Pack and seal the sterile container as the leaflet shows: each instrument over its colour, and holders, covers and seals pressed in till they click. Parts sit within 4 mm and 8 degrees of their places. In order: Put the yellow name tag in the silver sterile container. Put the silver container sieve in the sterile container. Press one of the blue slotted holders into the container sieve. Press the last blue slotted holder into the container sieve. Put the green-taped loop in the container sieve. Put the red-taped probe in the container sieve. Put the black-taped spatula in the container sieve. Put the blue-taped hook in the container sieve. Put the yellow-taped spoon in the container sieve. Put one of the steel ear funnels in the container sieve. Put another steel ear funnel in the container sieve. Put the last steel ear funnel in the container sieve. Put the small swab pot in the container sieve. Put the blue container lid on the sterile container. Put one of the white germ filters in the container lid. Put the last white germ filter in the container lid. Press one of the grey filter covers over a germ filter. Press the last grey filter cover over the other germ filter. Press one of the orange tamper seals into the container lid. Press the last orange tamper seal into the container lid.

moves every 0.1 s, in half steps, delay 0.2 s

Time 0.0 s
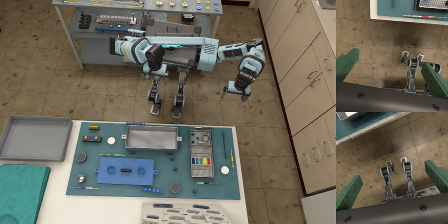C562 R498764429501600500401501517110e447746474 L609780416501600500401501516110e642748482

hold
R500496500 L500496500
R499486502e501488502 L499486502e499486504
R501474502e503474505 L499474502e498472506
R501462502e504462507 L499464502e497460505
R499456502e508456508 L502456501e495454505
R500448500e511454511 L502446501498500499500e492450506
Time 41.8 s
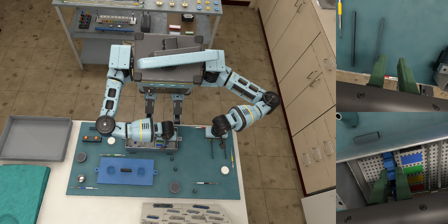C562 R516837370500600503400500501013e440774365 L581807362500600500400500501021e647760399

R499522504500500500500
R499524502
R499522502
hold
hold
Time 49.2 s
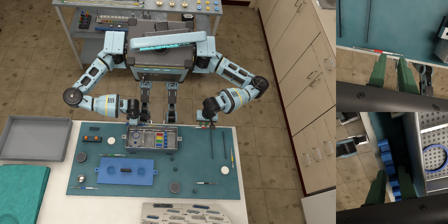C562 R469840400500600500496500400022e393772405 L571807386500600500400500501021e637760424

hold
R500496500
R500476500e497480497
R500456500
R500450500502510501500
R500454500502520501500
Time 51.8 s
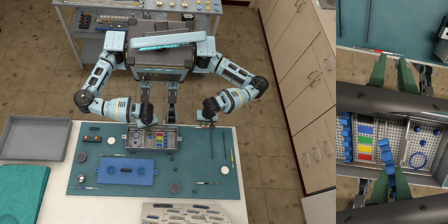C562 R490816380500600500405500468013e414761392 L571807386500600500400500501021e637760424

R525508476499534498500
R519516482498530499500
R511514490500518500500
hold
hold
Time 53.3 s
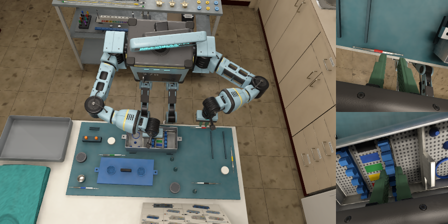C562 R497833373500600508400500502013e424770391 L571807386500600500400500501021e637760424

R500506494
R501506496492500500500
R500508500485500500500
R501508504487500501500
R500510506494500500500
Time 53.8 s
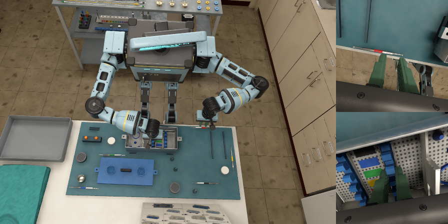C562 R497836372500600505400500502013e424772391 L571807386500600500400500501021e637760424

R500516506
R501520504
R501524504
R501522502
hold
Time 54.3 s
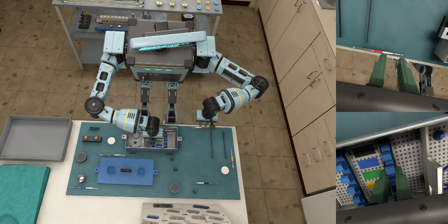C562 R497838373500600500400500502013e423773391 L571807386500600500400500501021e637760424

hold
hold
R499516504
R499512504
R499508502
R501506502500500500510
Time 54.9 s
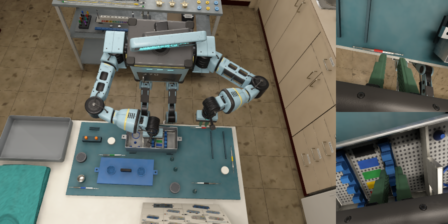C562 R497838373500600500400500502013e423773391 L571807386500600500400500501021e637760424

R501506502500500500509
hold
hold
R498494499
R498474499e497480497
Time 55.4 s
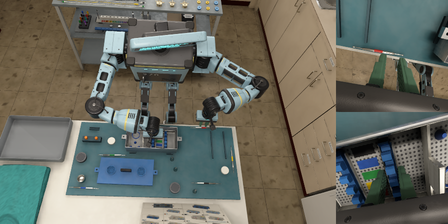C562 R497839373500600500400500502022e423773391 L571807386500600500400500501021e637760424

R500452500e497468495
R500438500
R498438499502498501500
R490444497502490501500
R481456493500480500497
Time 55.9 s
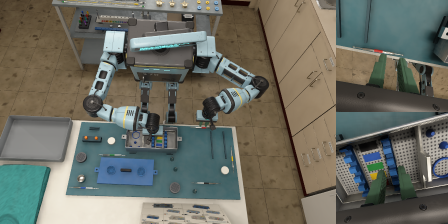C562 R497828373500600500400500502022e422768391 L571807386500600500400500501021e637760424

R466474487500470500500
R455494482500466500500
R450500478500464500500
R448500478500462500500
R447500480499462502500e461490515
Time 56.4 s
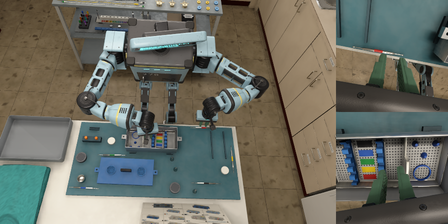C562 R490820371500600500402500482019e416763392 L571807386500600500400500501021e637760424

R449502480499464502500e463490515
R450502478500464500500
R449502480500464500500
R447500480500464500500
R449500480499464502500
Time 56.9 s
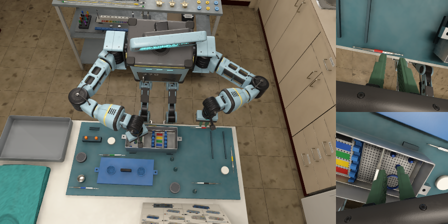C562 R475820364500600500416500446019e406762396 L571807386500600500400500501021e637760424

R450500478499462502500
R450500478500462500500
R448500478500464500500
R449502480500464500500
R449506480499462502500
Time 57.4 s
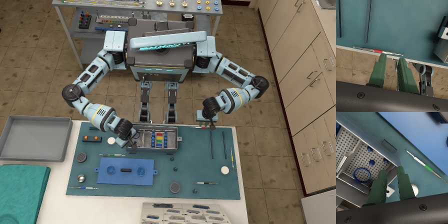C562 R461820359500600500439500420019e397761401 L571807386500600500400500501021e637760424

R449510480499462502500e477496515
R453518481500462500500e482498512
R454524480500464500500
R455528482500464500500
R457530482500464500500
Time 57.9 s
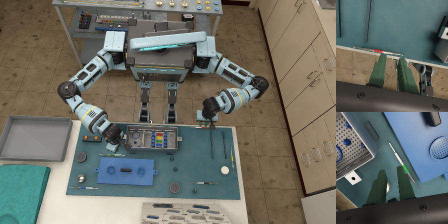C562 R449822354500600500467500406019e391761405 L571807386500600500400500501021e637760424

R461528483498464501500
R466526487498468501500
R477516492500482500500
hold
hold
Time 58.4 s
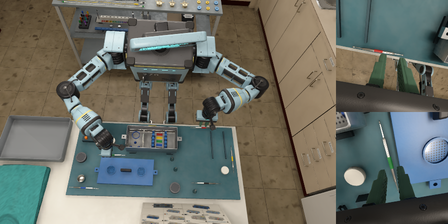C562 R437830350500600500501500400019e388764408 L571807386500600500400500501021e637760424

hold
hold
R520502503500500500495
R535508507
R529524508
R514542504
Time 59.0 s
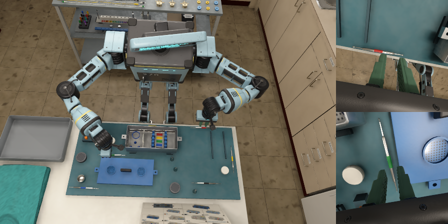C562 R438831350500600500502500400015e388765407 L570807386500600500400500501021e637760424

R504552501e509518496
R502552501e507516498
R500532500
hold
hold
